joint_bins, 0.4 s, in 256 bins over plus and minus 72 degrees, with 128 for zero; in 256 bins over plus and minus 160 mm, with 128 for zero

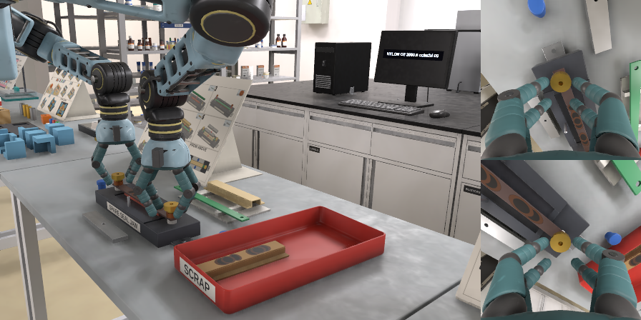R joints 82 43 -117 121 -114 66 -47, 339 -136 919, 0 0 -100, 66 -75 0, 33, tips 19 -25 131, 19 25 131, -19 24 131, -19 -24 131. L joints 64 40 -98 116 -119 78 61, 347 102 919, 0 0 -100, 94 -34 0, 32, tips 19 24 131, 19 -25 131, -19 -23 130, -19 22 130. Torso joints 832. Base. Camera -53 -843 1232, 60 75 -27, 78 -62 0

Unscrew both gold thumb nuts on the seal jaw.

116 125 141 126 124 136 218 75 128 128 128 128 128 128 128 128 128 128 128 128 138 132 116 133 130 120 40 74 128 128 128 128 128 128 128 128 128 128 128 128 128 128 128 128
